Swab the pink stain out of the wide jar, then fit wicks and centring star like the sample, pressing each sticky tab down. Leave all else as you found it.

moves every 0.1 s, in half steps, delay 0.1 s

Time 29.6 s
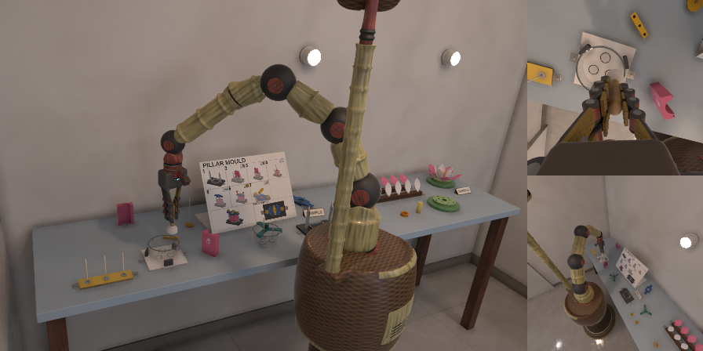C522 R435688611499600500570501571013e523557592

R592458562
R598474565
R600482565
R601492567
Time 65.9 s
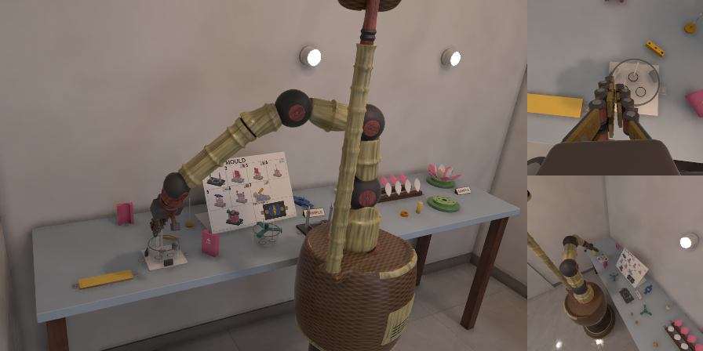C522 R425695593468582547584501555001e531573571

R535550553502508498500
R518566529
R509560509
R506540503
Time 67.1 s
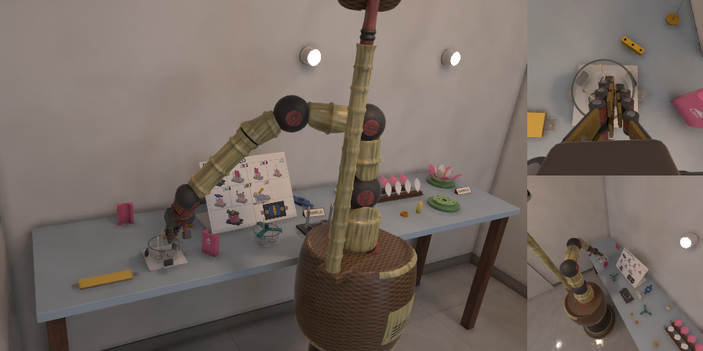C522 R431710603471582550586500551001e528580573

R502508498
R502506500
R502506500
R502506500
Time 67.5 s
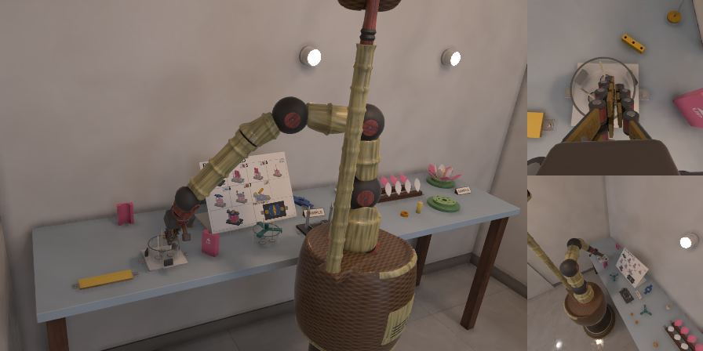C522 R431712603471582550586500551001e527581573

R502508500
R502510500
hold
hold
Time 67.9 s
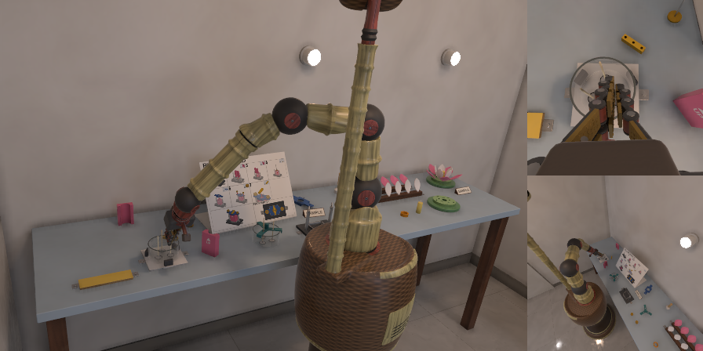C522 R431712603471582550586500551001e526582573

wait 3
R504506501
R504502501498500500511
hold
hold
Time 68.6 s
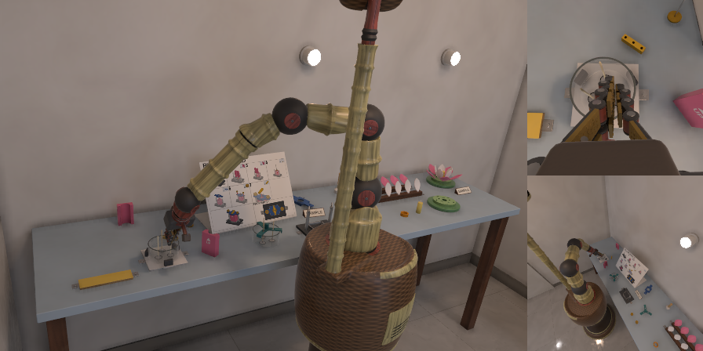C522 R431712603471582549586500551001e526582573

hold
hold
hold
hold
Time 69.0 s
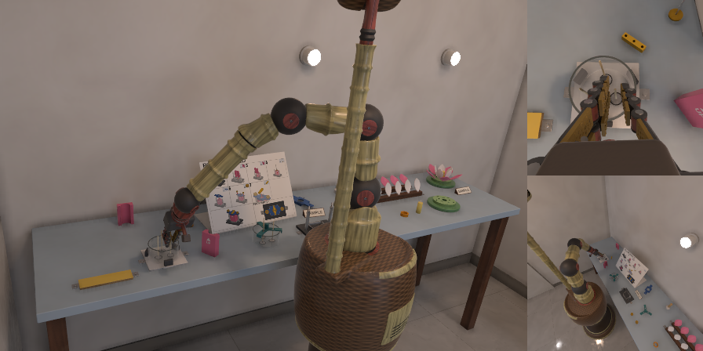C522 R431713603471582549586500551017e527582573

hold
hold
R502484498
R502468498
R502438500
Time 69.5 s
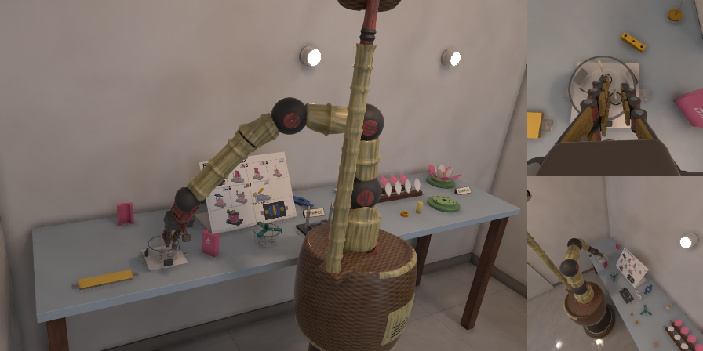C522 R431711603471582549586500551017e528580573

R507418505
R523416522498502500500
R544430543496506499517
R565460566494508499500
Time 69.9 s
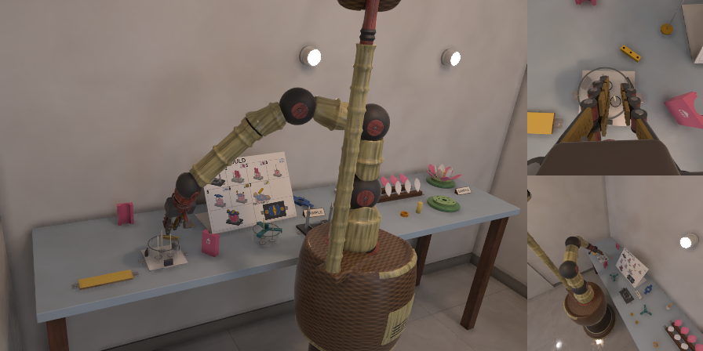C522 R434697605471583549586501550017e536570575

R577482580492508499500
R584502589492510497500
R584506589492510497500
R585508587490510497500
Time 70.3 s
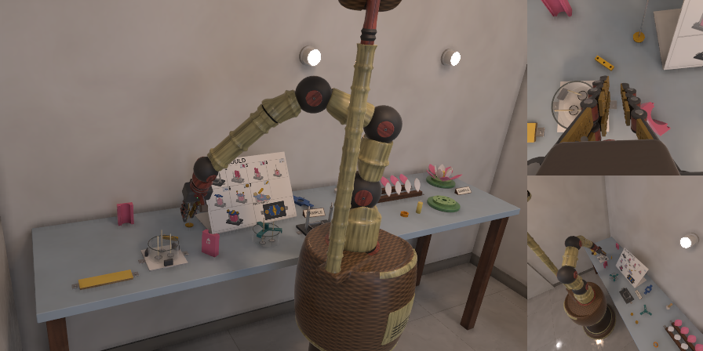C522 R448694621474585545589503545020e546565582

R587506585490510497500
R587506585492510497500
R589508582492510497500
R592508580492510497500
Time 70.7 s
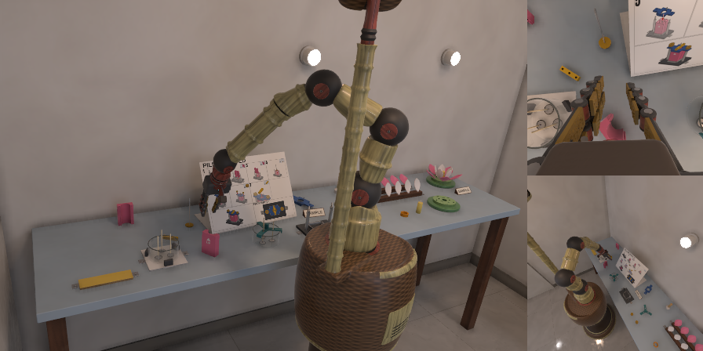C522 R465696639479589541592504539034e553561589

R594508576492510497500
R599508573492510497500
R601506567492510497500
R604506563492510497500
